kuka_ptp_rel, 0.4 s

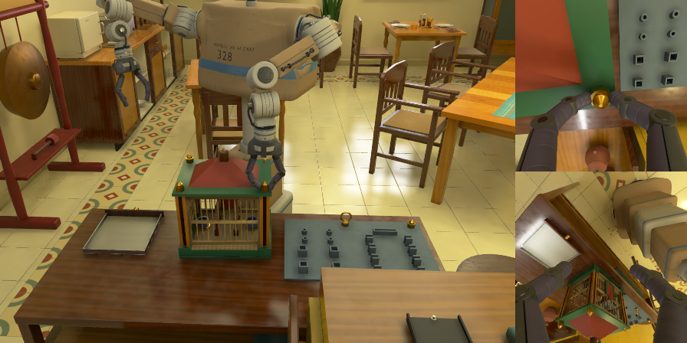R joints 132 60 -125 127 -65 20 -8, 325 -303 359, 6 24 -97, -96 26 0, 69, tips 0 -43 146, 0 42 147. L joints 102 22 -127 68 -64 22 69, 486 297 248, 0 0 -100, -37 93 0, 17, tips 0 17 145, 0 -17 146. Torso joints 734. Base. Camera 1432 790 854, -78 -42 -47, -47 88 -1

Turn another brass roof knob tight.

R: PTP_REL {A1 -0.04, A2 0.01, A3 -0.02, A4 0.06, A5 0.04, A6 -0.08, A7 0.03}
R: GRIP(69.3)
L: PTP_REL {A1 -0.14, A2 0.18, A3 0.25, A4 -0.03, A5 -0.18, A6 -0.22, A7 -47.59}
L: GRIP(2.0)
